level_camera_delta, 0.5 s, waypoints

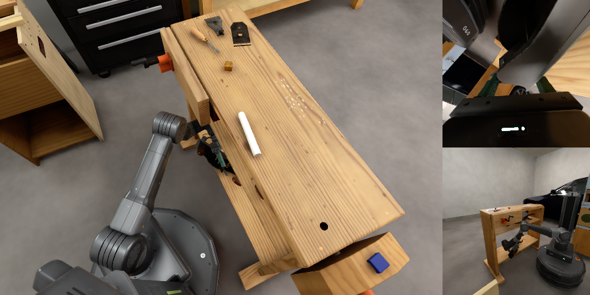R 23 1168 547, 37 57 -74, 47 57 67, 75. Camera 1456, 0 88 47, 100 1 0

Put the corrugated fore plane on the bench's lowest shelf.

R487502483534499477490
